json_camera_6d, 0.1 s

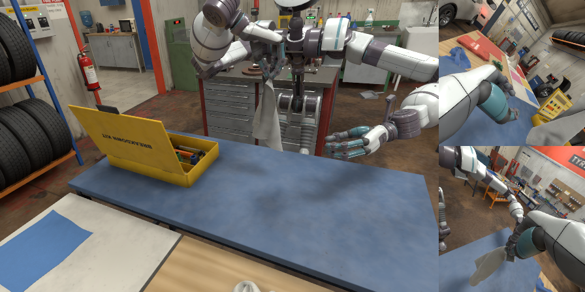R 164 -240 839, 21 83 51, 97 -22 -5, 0, tips 20 51 154, 31 66 155, 6 61 155. L 367 -9 843, -90 9 43, 32 -52 79, 36, tips 21 -30 153, 30 -86 155, 6 -86 154. Base. Camera 668, -7 -86 -51
{"right": {"position": [0.164, -0.240, 0.839], "rotation": [-0.070, -0.512, 0.856, 0.975, -0.217, -0.051], "gripper": 0.000, "thumb": [0.020, 0.051, 0.154], "index": [0.031, 0.066, 0.155], "middle": [0.006, 0.061, 0.155]}, "left": {"position": [0.367, -0.009, 0.843], "rotation": [-0.298, -0.848, -0.439, 0.321, -0.522, 0.790], "gripper": 0.036, "thumb": [0.021, -0.030, 0.153], "index": [0.030, -0.086, 0.155], "middle": [0.006, -0.086, 0.154]}, "base": [0.000, 0.000, 0.000]}

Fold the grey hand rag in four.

{"right": {"position": [0.163, -0.248, 0.834], "rotation": [-0.079, -0.511, 0.856, 0.972, -0.232, -0.049], "gripper": 0.000, "thumb": [0.023, 0.072, 0.146], "index": [0.029, 0.052, 0.150], "middle": [0.007, 0.054, 0.152]}, "left": {"position": [0.354, -0.009, 0.850], "rotation": [-0.255, -0.839, -0.481, 0.409, -0.544, 0.732], "gripper": 0.036, "thumb": [0.021, -0.030, 0.153], "index": [0.030, -0.086, 0.155], "middle": [0.006, -0.086, 0.154]}, "base": [0.000, 0.000, 0.000]}
